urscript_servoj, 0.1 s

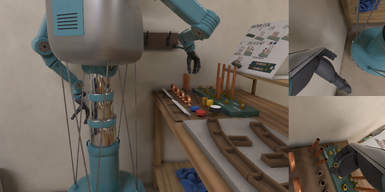R joints 37 46 -55 98 23 -73 69, 487 -297 916, -8 1 -100, 92 -38 -8, 23, tips 15 28 124, 21 66 125, 4 65 125. L joints -26 15 -15 75 5 -38 17, 71 255 622, -52 0 -85, -85 0 52, 96, tips 15 12 123, 21 -106 124, 4 -106 125. Torso joints 436. Base. Camera -720 -690 1078, 83 50 -25, 52 -85 0
servoj([0.6509, 0.7999, -0.9616, 1.7034, 0.4059, -1.2768, 1.2106]) # right
rq_move(194) # right
set_thumb([0.015, 0.028, 0.124]) # right
set_index([0.021, 0.066, 0.125]) # right
set_middle([0.004, 0.065, 0.125]) # right
servoj([-0.4593, 0.2556, -0.2634, 1.3017, 0.0854, -0.6563, 0.2932]) # left
rq_move(0) # left
set_thumb([0.015, 0.012, 0.123]) # left
set_index([0.021, -0.106, 0.124]) # left
set_middle([0.004, -0.106, 0.125]) # left
set_torso([0.436])
set_base([0.000, 0.000, 0.0000])

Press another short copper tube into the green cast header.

servoj([0.6795, 0.7089, -0.9759, 1.6413, 0.3649, -1.2978, 1.2158]) # right
rq_move(193) # right
set_middle([0.004, 0.066, 0.125]) # right
set_base([0.000, 0.000, -0.0001])
